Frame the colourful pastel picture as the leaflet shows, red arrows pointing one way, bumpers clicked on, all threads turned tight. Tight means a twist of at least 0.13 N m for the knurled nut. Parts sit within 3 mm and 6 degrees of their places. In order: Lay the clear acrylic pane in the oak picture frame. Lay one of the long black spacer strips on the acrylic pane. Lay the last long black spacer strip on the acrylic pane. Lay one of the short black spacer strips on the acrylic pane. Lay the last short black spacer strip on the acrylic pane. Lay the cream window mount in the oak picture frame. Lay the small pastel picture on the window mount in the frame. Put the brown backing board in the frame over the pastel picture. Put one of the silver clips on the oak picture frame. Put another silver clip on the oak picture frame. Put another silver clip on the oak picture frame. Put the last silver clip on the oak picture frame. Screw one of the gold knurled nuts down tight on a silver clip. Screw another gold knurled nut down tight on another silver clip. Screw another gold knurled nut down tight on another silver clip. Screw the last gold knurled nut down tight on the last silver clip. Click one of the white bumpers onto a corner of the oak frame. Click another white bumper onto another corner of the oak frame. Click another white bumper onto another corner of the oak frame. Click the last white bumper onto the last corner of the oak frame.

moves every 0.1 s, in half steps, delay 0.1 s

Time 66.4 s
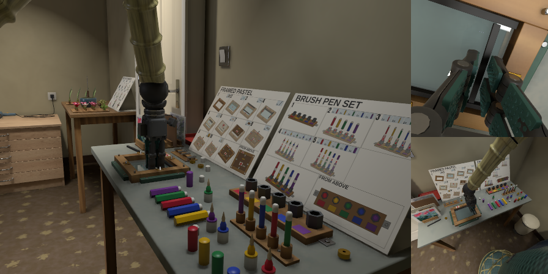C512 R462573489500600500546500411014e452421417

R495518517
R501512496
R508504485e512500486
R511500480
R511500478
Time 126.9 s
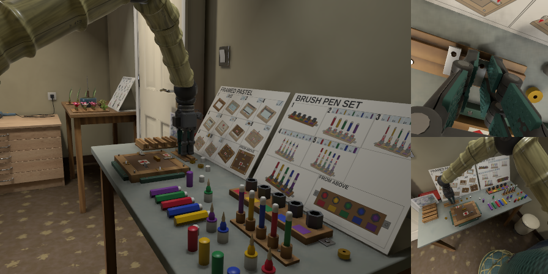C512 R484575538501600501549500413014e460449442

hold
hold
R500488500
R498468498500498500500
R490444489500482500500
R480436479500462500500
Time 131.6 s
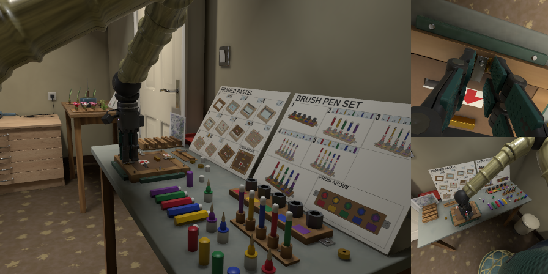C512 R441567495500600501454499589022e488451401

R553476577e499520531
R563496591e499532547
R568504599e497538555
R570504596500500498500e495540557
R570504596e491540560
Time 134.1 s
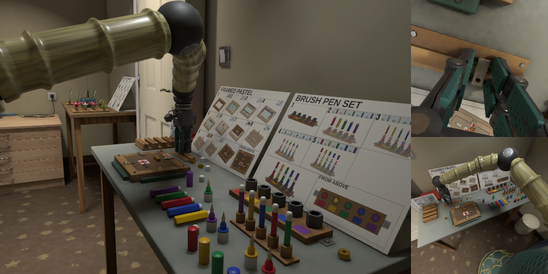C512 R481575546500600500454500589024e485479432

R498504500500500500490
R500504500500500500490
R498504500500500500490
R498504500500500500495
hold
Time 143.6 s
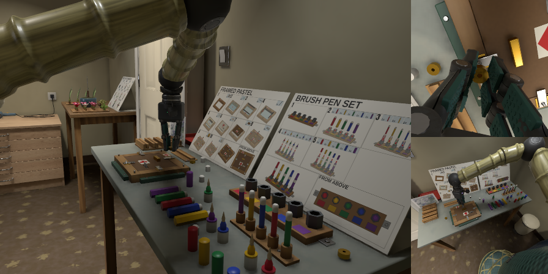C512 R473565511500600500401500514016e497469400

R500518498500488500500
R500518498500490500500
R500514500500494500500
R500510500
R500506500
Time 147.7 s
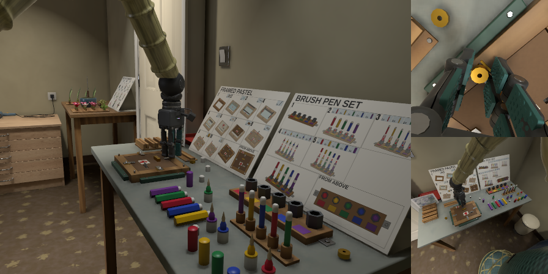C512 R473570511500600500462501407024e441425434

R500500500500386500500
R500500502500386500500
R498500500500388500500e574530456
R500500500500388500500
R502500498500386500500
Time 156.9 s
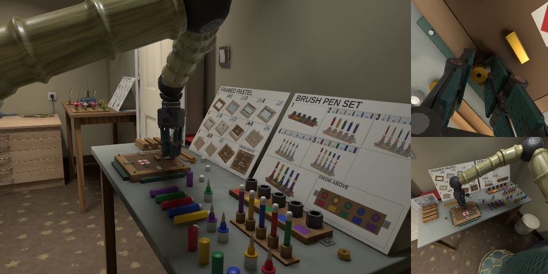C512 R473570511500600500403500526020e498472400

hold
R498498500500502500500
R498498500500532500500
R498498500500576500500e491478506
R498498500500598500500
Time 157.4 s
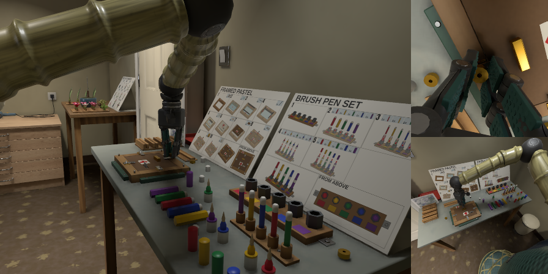C512 R473570511500600500407500537016e497470401

R500498500500604500500e483468509
R500498500500604500500
R500498500500606500500e480466511
R500498500498606500500
R500498500498606500500e476464516
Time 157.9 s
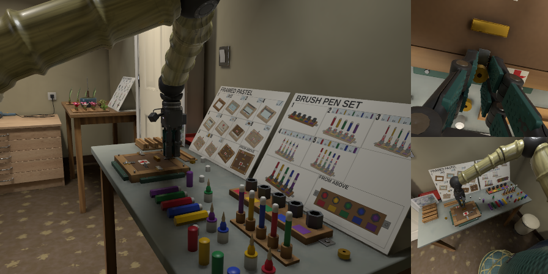C512 R473570511500600501482499598016e492460404

R500498500500604498500
R500498500500606498500e468458517
R500498500498608500500
R500498500500610500500e463458522
R498498500500610500500
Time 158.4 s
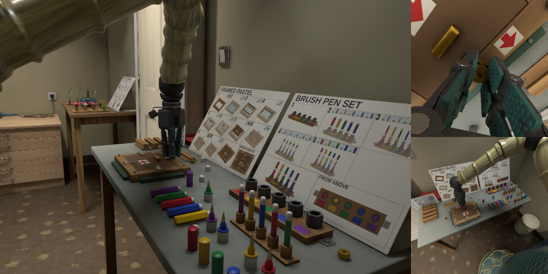C512 R473570511500600500574500567016e483449409

R498498500498612500500e454454528
R498498500498614498500
R500498500498614498500e444454533
R500498500500614500500
R500498498500616500500
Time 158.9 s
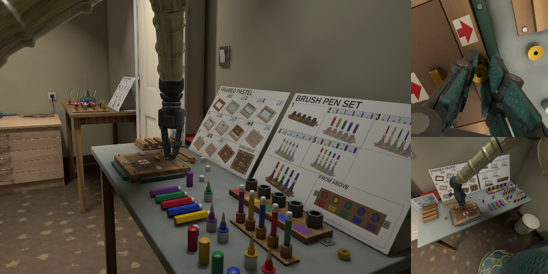C512 R473570511500600500594500465016e469437417

R500498500498616500500e431458539
R498498500498614500500e434466541
R500498500498614498500
R500498498498614498500e424470544
R498498500500616498500
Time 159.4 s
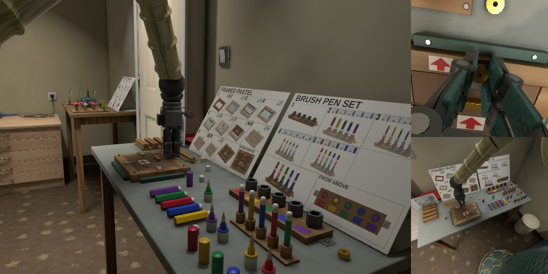C512 R473570511500600500510500401016e450427429

R500498500500614498500
R500498500498612498510e424488544
R500498500498578498508
R500498500500532500500
hold
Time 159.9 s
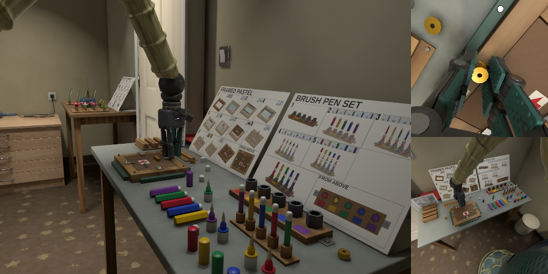C512 R473569511500600500428500430024e435424438

hold
R498500500500464498500
R498500500500418498500
R500500498500394500500
R502500498500388500500e582518453
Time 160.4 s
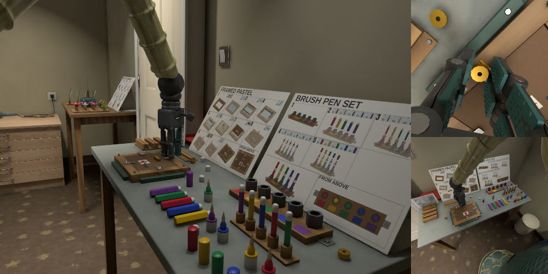C512 R473569511501600500461501408024e443425432

R500500500500386500500
R500500500500386500500
R500500500500388500500
R500500500500388500500e572540458
R500500500500386500500
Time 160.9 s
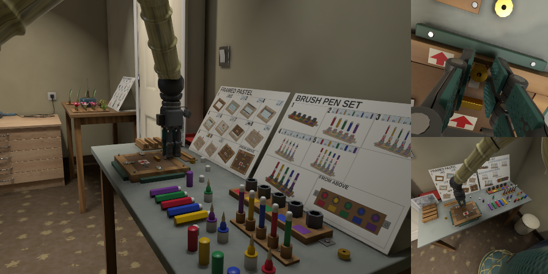C512 R473570511501600500564500423024e464433420

R502502498500388500500
R498500500500388500500e563548466
R496500503500388500500
R500502500500386500500
R500502500498388500500e549550474
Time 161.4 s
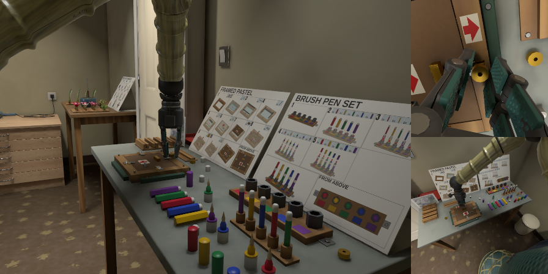C512 R473570511501600500598499521024e480445411

R498500500498390500500
R500500500500390500500
R500500500500390502500e535544478
R498500500500392502500
R500502500500394500500e530542483
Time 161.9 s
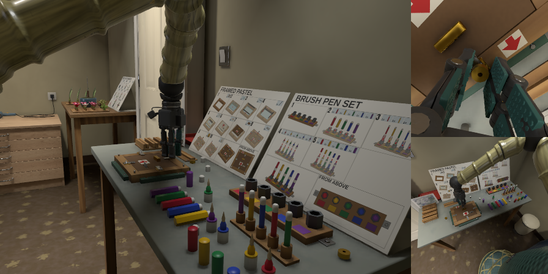C512 R473570511500600500529500596024e490458405

R498500500500396500500
R498500500500398500500e522536486
R500498500502396500500
R500500500500396500500e520534487
R500498500500398500500
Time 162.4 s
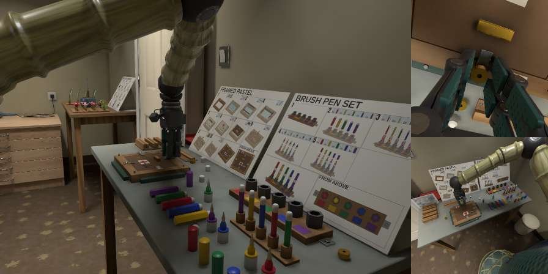C512 R473570510500600500435500576024e496468401

R498502500500404500500e515532494
R498500500500438500500
R500500500500478500500
R500498502500496500500
hold
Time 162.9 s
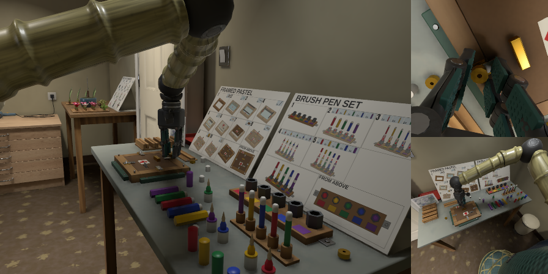C512 R473570511500600500404500528024e498472400

hold
hold
hold
R498500500500500500476
hold
hold
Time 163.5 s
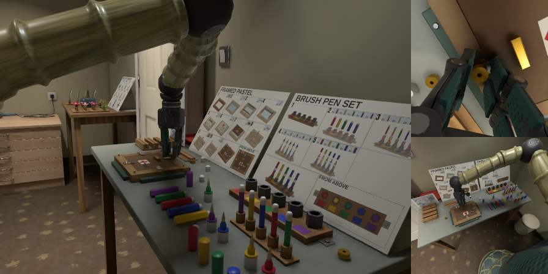C512 R473570511500600500404500528017e498472400

hold
R500498500500520500500
R500500500500562500500e492482503
R500500500500594500500
R500500500500604500500e483468509
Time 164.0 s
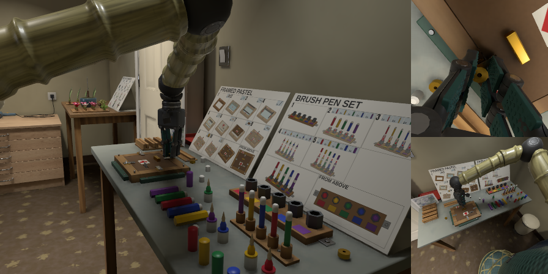C512 R473570511500600500418500557016e496468401

R500498500500604500500
R500498498500606500500e481466509
R500498500500606500500
R500498500498604500500e476464514
R498500500498604500500
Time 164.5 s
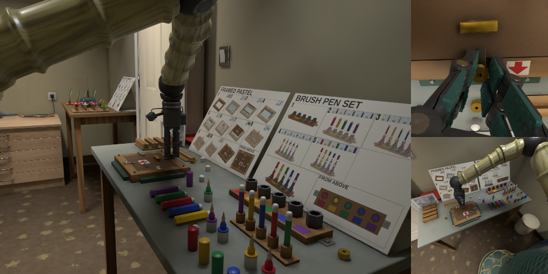C512 R473570511500600501504499600016e491459404

R500500500500606500500e472460517
R500500500498608498500
R500500500498608500500e465458522
R498500500500610500500e463460520
R500500498500610500500
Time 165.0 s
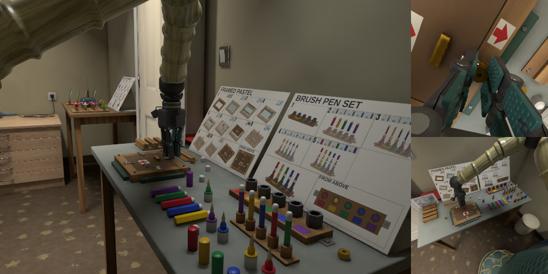C512 R473570511500600501588500547016e482447410

R498500500498612500500e450454528
R498500500498614500500
R500500498498614500500e441454536
R500500498498616498500e439456536
R500500498498616498500
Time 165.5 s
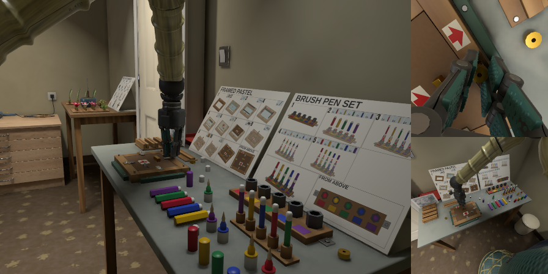C512 R473570511500600501583501444016e467435419

R500500498498614500500
R500500500498614500500e426466544
R500500498498614498500e426472544
R500498500498616498500
R500498500498614500500
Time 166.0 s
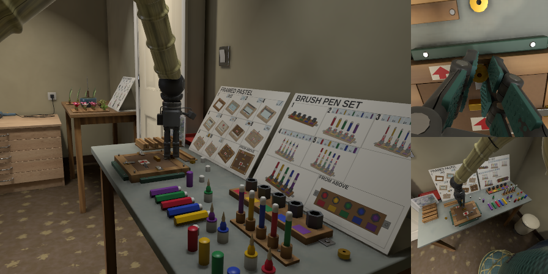C512 R473570511500600501487501401016e447426430

R498498500498614500500e422486547
R500498500498594498510
R500498500498546498508
hold
R500500498500500500500
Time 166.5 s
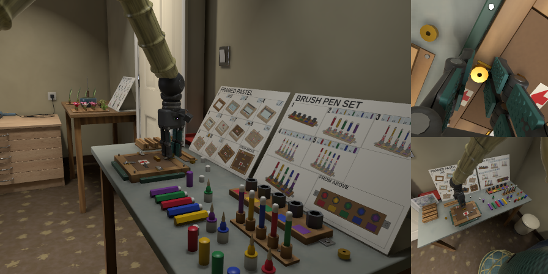C512 R473569511500600500422501438024e434424438

R500500500500478500500
R498500500500432500500e548506472
R500500500500398500500
R502500498500388500500e578516455
R500500500500386500500
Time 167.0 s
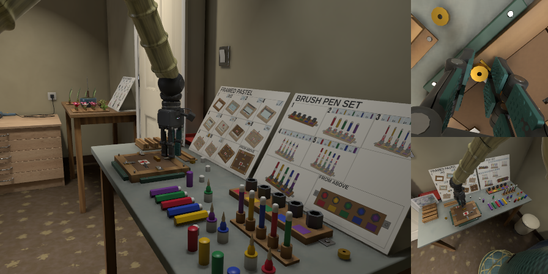C512 R473570511500600500467500406024e447426430

R498500502500386500500
R500502500500388500500e574532456
R500500500500388500500
R502500498500388502500
R500500498500388500500e569542461
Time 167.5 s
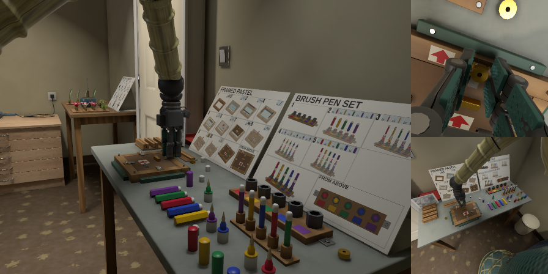C512 R473570511500600500569500427024e466435419

R500500500500386500500
R498500500500386500500
R498500500500388500500e552548472
R498500502500390500500
R500502500500392500500e543548475
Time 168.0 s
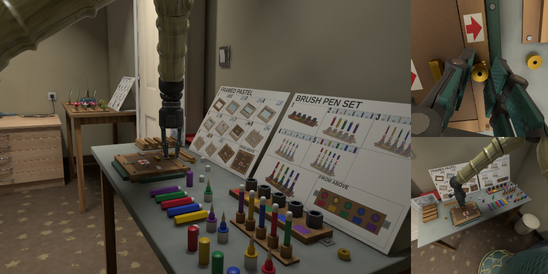C512 R473570510500600500596500527024e482447410

R500500500500392500500
R498500500500392500500e537546480
R498500502500392500500
R500502500500394500500e528542485
R498500500500396500500
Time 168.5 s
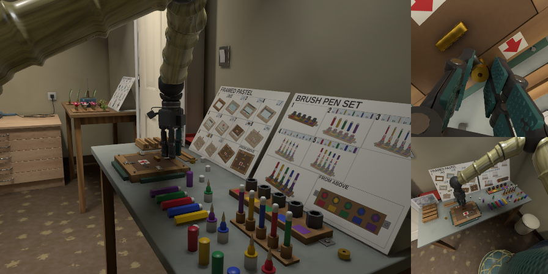C512 R473570511501600500526500597024e491459404

R498498500500396500500e524538486
R500500500500396500500
R500502500500398500500e520534489
R500500500500398500500
R498500500500398500500e515532492
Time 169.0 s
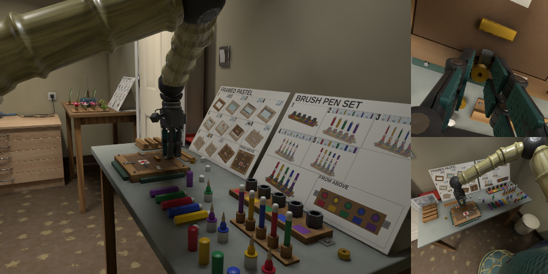C512 R473570511500600500433500574024e497468401

R498500500500420500476
R500500500498462500500
hold
hold
R500498500502524500500
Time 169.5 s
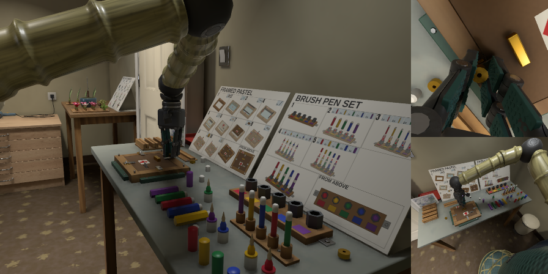C512 R473570511500600500407500536016e498472401

R500498500502568500500e494484501
R498498500500596500500
R498498500500604500500e483468509
R498498500500604500500
R500498500500604500500e480466511
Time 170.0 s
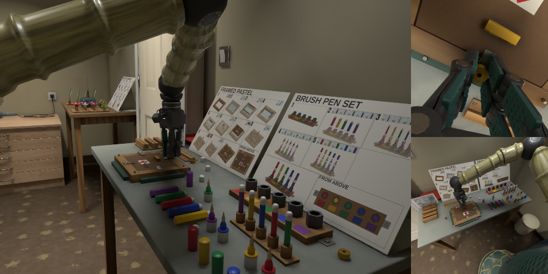C512 R473570511500600500456500590016e494464402

R500498500500604500500
R500498500498604500500e478464514
R500498500498606500500
R500498498500608500500e470460517
R500498498500608498500
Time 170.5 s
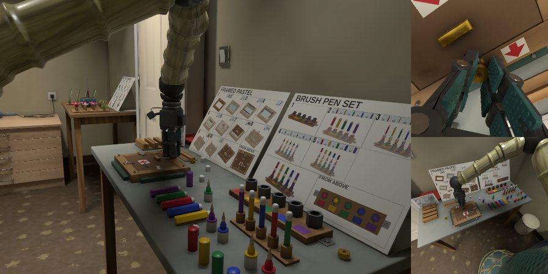C512 R473570511500600500553500585016e488454406

R500498500498608500500e463458522
R498498500498610500500e461458524
R500498498500612500500
R498498498500614498500e450452528
R498498500498614498500
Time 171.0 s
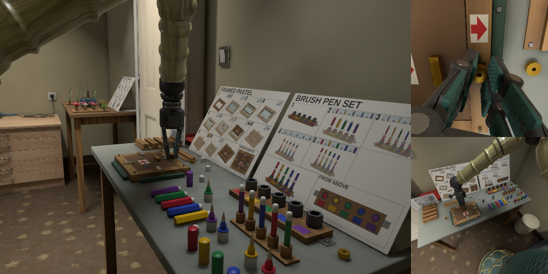C512 R474570511500600501600500495016e476442413

R498498500498614500500
R498498500498616500500e437456536
R498498500498614500500
R498498498500614500500
R498496498500614498500e426466542
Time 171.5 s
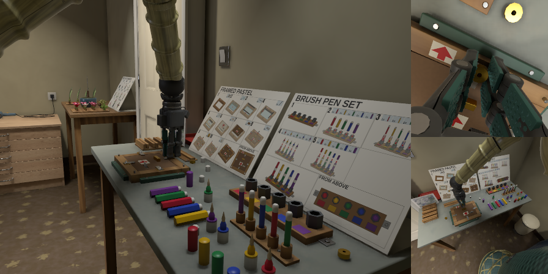C512 R473570511499600501541501409016e458430424

R498496500498614498500
R498498500498616500500
R498496500498614500500e422480547
R498496500498614498500
R498498500498610498500e424490544
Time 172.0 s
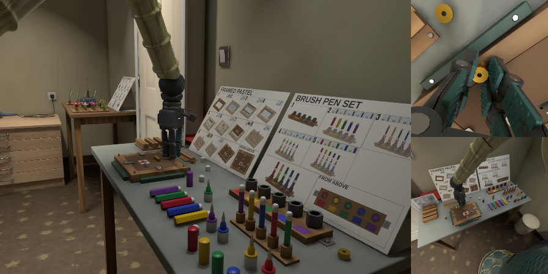C512 R473570511500600501437500422016e437424436

R498498500500598498500
R500498498500586500500e450498528
R500498498500556500500e476500514
R500498500500520500500
hold
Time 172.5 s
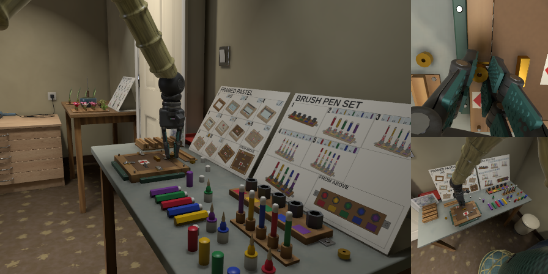C512 R473570511500600500401500484016e428424442

R498498500500502500500
R498498500
hold
R500498498500504500500
R500498498500534500500e494500501
R498498500500570500500e494500503
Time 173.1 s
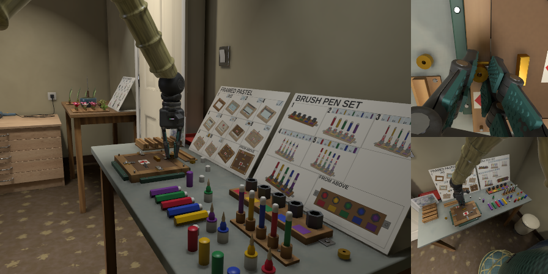C512 R474570511500600501401500488016e427424442

R498498500500574500500e491500506
R498498500500544500500
hold
hold
R498498500500504500510
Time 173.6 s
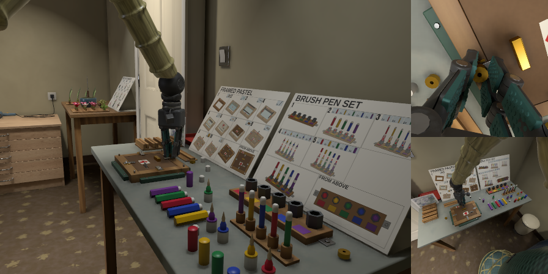C512 R474570511500600501404500527016e426424443

hold
hold
hold
R500498500
R500488500e510492486
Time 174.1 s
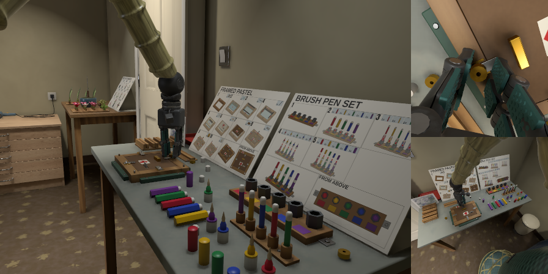C512 R473569511500600501404500528026e425424443

R498474500e509486478
R491464507500482500500e504484477
R480462517500456500514
R468476529500430500500
R460494539500412500500e537508488
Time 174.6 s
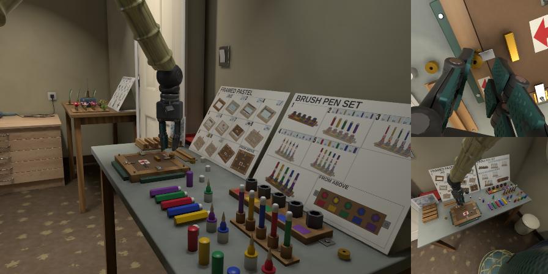C512 R470561514501600501400501505029e428420437

R456504541500404500500e545518493
R454506542500402500500e546522497
R454504542500400500500e546526499
R454504544500400502500e547530503
R454504544500402502500e545534505
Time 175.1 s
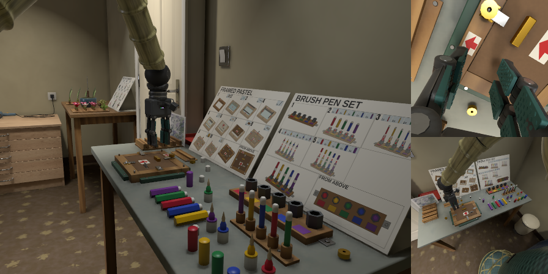C512 R458562525501600500437501422040e440427437

R454504542500402500500e544536507
R454504542500400500500e542540510
R456504543500402502500e538542512
R458506539500408502500e535542515
R459504537500416500500e529540516
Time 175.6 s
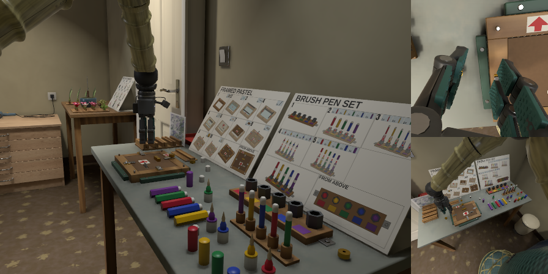C512 R446564537500600500526500403040e451438440

R470502527502438500500
R482502517502460500500
R491500507500480500500
hold
hold
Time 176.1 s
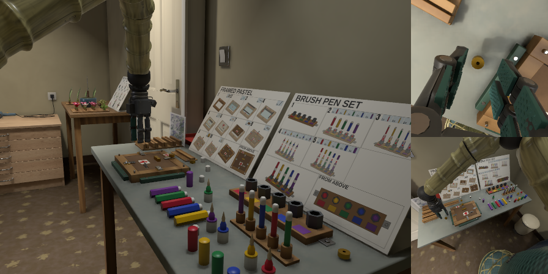C512 R440564543501600500564499423040e454442442

hold
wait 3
R500502498
hold
R500500500
hold
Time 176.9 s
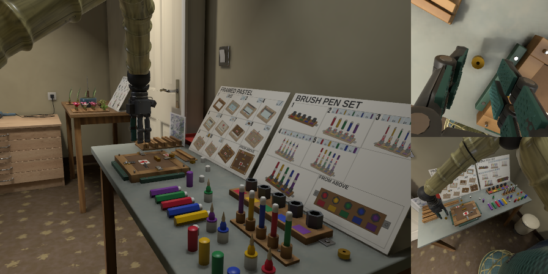C512 R440564543501600500564500423040e454442442

R500500500500500500490
R498510498
R495522497
R495540497
R495552497e506526515
R496548499
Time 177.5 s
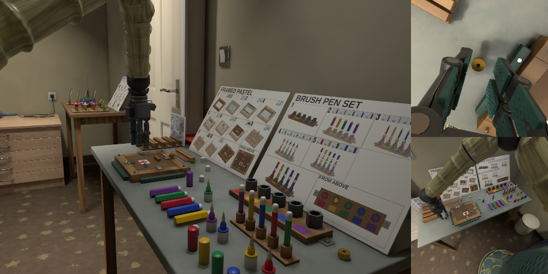C512 R440571542501600500564499423030e454446445

R498534500
R500518500
R500508498
hold
hold
